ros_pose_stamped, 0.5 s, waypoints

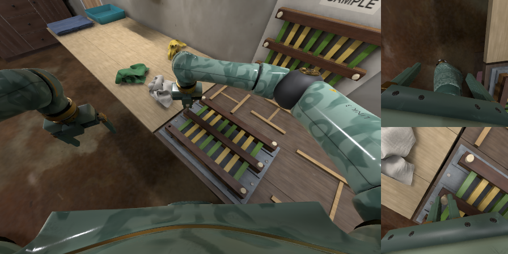R 540 -2 95, 18 -1 -98, -2 -100 1, 16. L 376 324 128, 0 0 -100, 39 -92 0, 110. Base. Camera 153 -2 518, 54 -2 -84, -3 -100 0
right_pose: {position: {x: 0.5398, y: -0.0020, z: 0.0946}, orientation: {x: 0.996, y: -0.010, z: 0.091, w: 0.005}}
right_gripper: {position: 0.0164}
left_pose: {position: {x: 0.3761, y: 0.3236, z: 0.1277}, orientation: {x: -0.980, y: -0.200, z: -0.001, w: 0.001}}
left_gripper: {position: 0.1100}
base: {forward: 0.0000, left: 0.0000, turn_left: 0.000}

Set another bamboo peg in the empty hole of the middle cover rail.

right_pose: {position: {x: 0.5398, y: -0.0020, z: 0.0866}, orientation: {x: 0.996, y: -0.009, z: 0.088, w: 0.006}}
right_gripper: {position: 0.0000}
left_pose: {position: {x: 0.3760, y: 0.3237, z: 0.1278}, orientation: {x: -0.980, y: -0.200, z: -0.001, w: 0.001}}
base: {forward: 0.0004, left: 0.0005, turn_left: 0.000}
